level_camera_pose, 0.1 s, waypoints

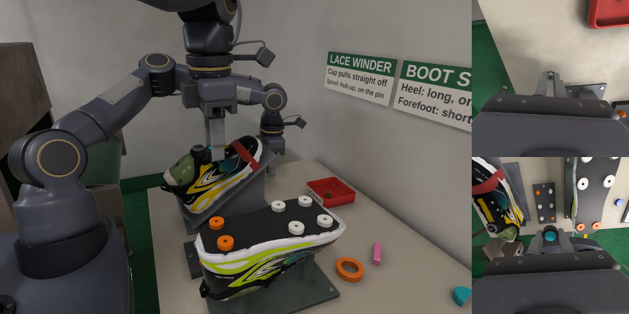R -40 188 433, 0 100 0, 33 0 -94, 31. L 98 400 744, 0 100 0, 14 0 -99, 12. Base. Camera 1247, -1 43 90, 100 2 0
R490547358500600500533500406031 L524600436500600500514500401012 B500500500

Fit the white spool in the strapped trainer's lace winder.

R490547358500600500532500405000 L525576431500600500514500401009
